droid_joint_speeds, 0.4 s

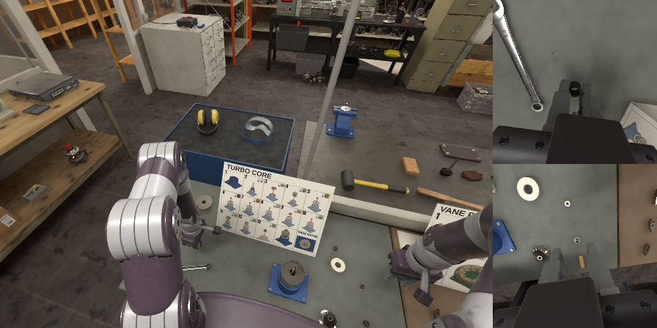R joints 26 7 40 109 0 23 -26, 333 -320 1094, 1 -1 -100, 0 -100 1, 32. L joints 24 35 49 94 -15 1 80, 334 309 928, 1 1 -100, 100 -2 1, 16. Torso joints 886. Base. Camera 20 24 1764, 67 19 -72, 28 -96 0

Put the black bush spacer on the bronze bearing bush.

[-0.01, 0.00, 0.00, 0.00, 0.00, 0.00, 0.01, 0.66, -0.66, -0.60, 0.04, 0.47, 0.35, 0.09, 0.31, 1.00, 0.000, 0.000, 0.000, 0.000]
